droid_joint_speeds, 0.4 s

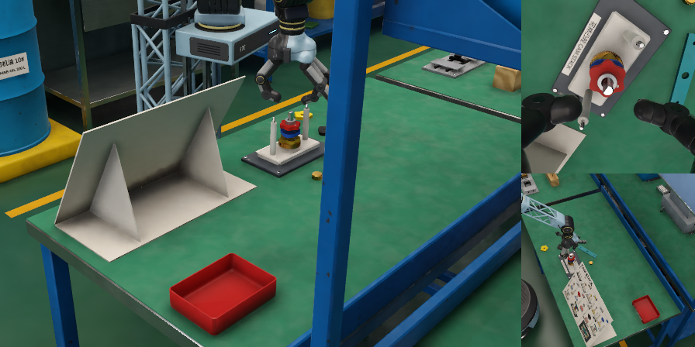R joints 63 27 25 108 -13 48 -47, 514 -419 1000, 2 2 -100, 97 25 2, 49, tips 0 -37 158, 30 125 157, 0 35 160, -30 123 159. Torso joints 484. Base. Camera 1173 -1846 1640, -41 78 -47, 88 47 2

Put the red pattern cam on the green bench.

[0.00, 0.10, 0.00, 0.05, -0.08, -0.12, 0.06, 0.69, 0.000, 0.000, 0.000, 0.000, 0.000, 0.000, 0.000, -0.003, 0.000, 0.000, 0.000, 0.000, 0.004, 0.000, 0.000, 0.000]
